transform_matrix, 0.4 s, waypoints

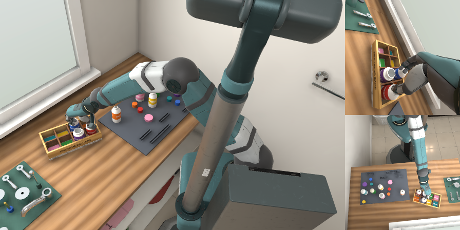R 287 623 114, 17 -1 -99, 14 99 1, 48, tips 16 14 124, 24 78 126, 6 77 125. Base. Camera -402 282 1013, 67 -3 -75, 8 -99 11
matrix: -0.975 0.139 0.170 0.287 0.139 0.990 -0.013 0.623 -0.170 0.011 -0.985 0.114; gripper: 0.048; thumb: 0.016 0.014 0.124; index: 0.024 0.078 0.126; middle: 0.006 0.077 0.125
base: 0.000 0.000 0.000

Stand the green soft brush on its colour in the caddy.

matrix: -0.885 0.454 0.103 0.410 0.453 0.891 -0.039 0.518 -0.110 0.012 -0.994 0.133; gripper: 0.047; thumb: 0.015 0.015 0.124; middle: 0.006 0.078 0.125
